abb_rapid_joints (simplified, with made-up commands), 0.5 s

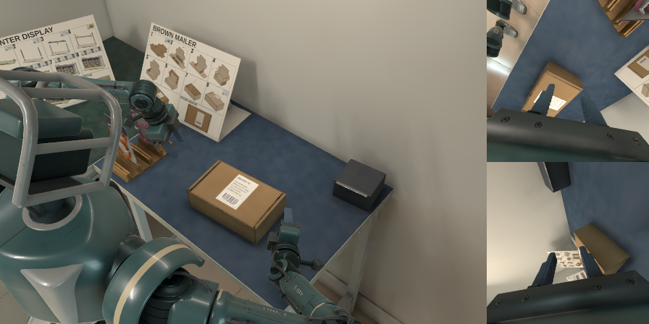R joints 67 65 -111 114 -60 -29 51, 490 -182 136, 80 54 -26, -31 0 -95, 45. L joints 95 53 -101 109 86 -68 -10, 480 196 204, 22 -17 -96, 91 40 13, 50. Torso joints 451. Base. Camera -162 -605 1158, 53 45 -72, 62 -79 -4
T_ROB_R: MoveAbsJ [66.6,64.5,-110.8,113.9,-59.5,-29.3,50.5], v10, fine, tool0;
T_ROB_R: g_MoveTo 44.6;
T_ROB_L: MoveAbsJ [95.2,53.2,-100.7,109.2,85.6,-67.8,-9.9], v10, fine, tool0;
T_ROB_L: g_MoveTo 50.1;
Set_torso [451.0];
Set_base [0.0,0.0,0.0];

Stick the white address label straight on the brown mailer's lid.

Stop;
